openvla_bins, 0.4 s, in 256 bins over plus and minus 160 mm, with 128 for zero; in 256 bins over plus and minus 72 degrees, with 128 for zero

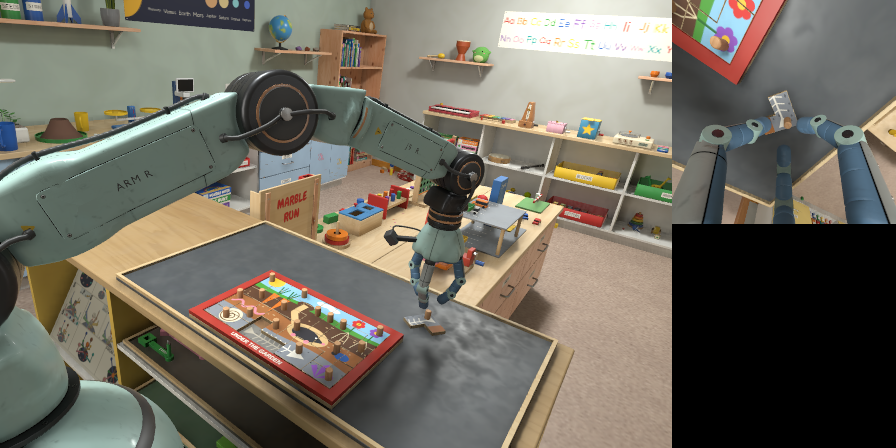R 178 138 849, -10 92 38, 50 -29 82, 34, tips 0 -25 147, 22 13 146, -22 12 146. Base. Camera 511, 8 -92 -39

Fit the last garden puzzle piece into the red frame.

133 141 135 127 130 129 61 128 128 128 128 128 128 128 128 128 128 128 128
